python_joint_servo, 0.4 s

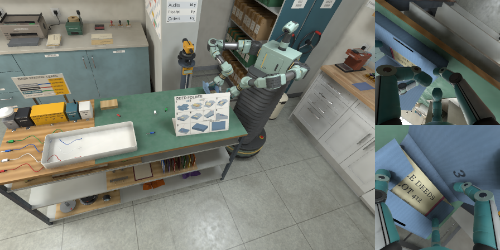R joints 86 53 -110 131 -164 104 -35, 437 -293 59, 35 -24 -90, -9 -97 22, 130, tips 0 -99 137, 38 23 147, -69 33 143. L joints 96 -4 -125 112 -150 52 -109, 396 -149 41, 27 -43 -86, -47 73 -50, 11, tips 0 -2 145, 17 -10 108, -16 -10 108. Torso joints 383. Base. Camera 1660 519 1162, -51 -43 -74, -72 69 10
right.servo_j([1.496, 0.929, -1.924, 2.289, -2.858, 1.814, -0.608])
right.gripper.move(0.130)
right.move_thumb(0.000, -0.099, 0.137)
right.move_index(0.038, 0.023, 0.147)
right.move_middle(-0.069, 0.033, 0.143)
left.servo_j([1.683, -0.072, -2.185, 1.956, -2.619, 0.912, -1.903])
left.gripper.move(0.011)
left.move_thumb(0.000, -0.002, 0.145)
left.move_index(0.017, -0.010, 0.108)
left.move_middle(-0.016, -0.010, 0.108)
torso.move(0.383)
base.move(0.000, 0.000, 0.000)

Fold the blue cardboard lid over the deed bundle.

right.servo_j([1.605, 1.204, -1.747, 2.380, -2.450, 1.782, -0.673])
right.gripper.move(0.128)
right.move_index(0.038, 0.022, 0.147)
right.move_middle(-0.063, 0.035, 0.146)
left.servo_j([1.677, -0.079, -2.190, 1.941, -2.613, 0.909, -1.907])
left.gripper.move(0.015)
left.move_thumb(0.000, 0.008, 0.151)
left.move_index(0.016, -0.010, 0.108)
